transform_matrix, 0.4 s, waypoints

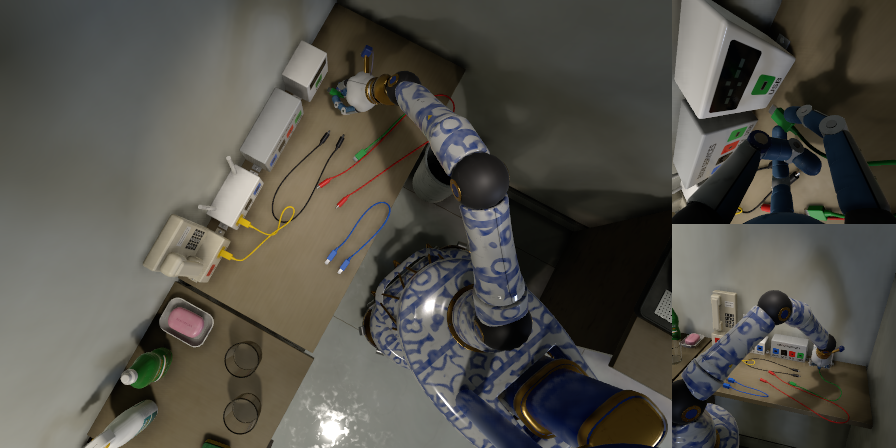R 696 -100 56, 55 26 -79, -73 -32 -61, 21, tips 0 29 102, 14 1 146, -13 1 146. Base. Camera 332 203 1360, 9 -7 -99, -64 -77 -1
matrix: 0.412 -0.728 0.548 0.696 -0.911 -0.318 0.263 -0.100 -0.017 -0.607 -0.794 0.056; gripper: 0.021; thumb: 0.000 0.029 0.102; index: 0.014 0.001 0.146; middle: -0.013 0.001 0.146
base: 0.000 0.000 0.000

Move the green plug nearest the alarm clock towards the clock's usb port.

matrix: 0.406 -0.730 0.550 0.706 -0.914 -0.315 0.258 -0.104 -0.015 -0.607 -0.795 0.048; gripper: 0.006; thumb: 0.000 0.028 0.101; index: -0.005 -0.001 0.137; middle: 0.005 -0.001 0.137
